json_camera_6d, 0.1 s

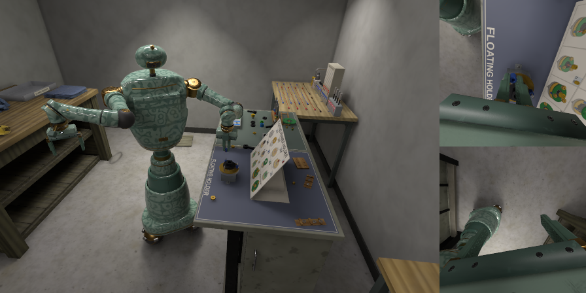R -727 17 1153, -1 85 52, -92 19 -34, 110. L 37 12 1333, -1 85 53, 98 12 -16, 13. Base. Camera 849, 1 -85 -52
{"right": {"position": [-0.727, 0.017, 1.153], "rotation": [0.396, 0.484, -0.781, -0.918, 0.195, -0.345], "gripper": 0.110}, "left": {"position": [0.037, 0.012, 1.333], "rotation": [0.199, -0.519, 0.831, 0.980, 0.117, -0.162], "gripper": 0.013}, "base": [0.000, 0.000, 0.000]}

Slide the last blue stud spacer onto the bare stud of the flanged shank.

{"right": {"position": [-0.727, 0.017, 1.153], "rotation": [0.395, 0.484, -0.780, -0.918, 0.195, -0.344], "gripper": 0.110}, "left": {"position": [0.032, 0.020, 1.296], "rotation": [0.350, -0.489, 0.799, 0.936, 0.201, -0.288], "gripper": 0.000}, "base": [0.000, 0.000, 0.000]}
